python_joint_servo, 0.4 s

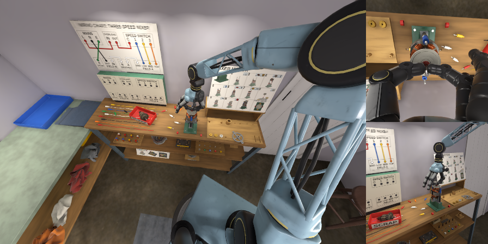R joints -18 31 38 103 -20 51 -51, 507 480 193, -3 6 -100, -41 91 7, 2, tips 0 -15 157, 30 95 176, 0 10 160, -30 95 177. Torso joints 531. Camera 14 242 807, 50 31 -81, 53 -85 0
arm.servo_j([-0.309, 0.544, 0.656, 1.799, -0.341, 0.895, -0.894])
arm.gripper.move(0.002)
arm.move_thumb(0.000, -0.015, 0.157)
arm.move_index(0.030, 0.095, 0.176)
arm.move_middle(0.000, 0.010, 0.160)
arm.move_ring(-0.030, 0.095, 0.177)
torso.move(0.531)

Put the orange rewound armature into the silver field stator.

arm.servo_j([-0.313, 0.551, 0.652, 1.803, -0.346, 0.884, -0.890])
arm.gripper.move(0.000)
arm.move_thumb(0.000, -0.005, 0.152)
arm.move_middle(0.000, -0.006, 0.150)
arm.move_ring(-0.030, 0.094, 0.177)
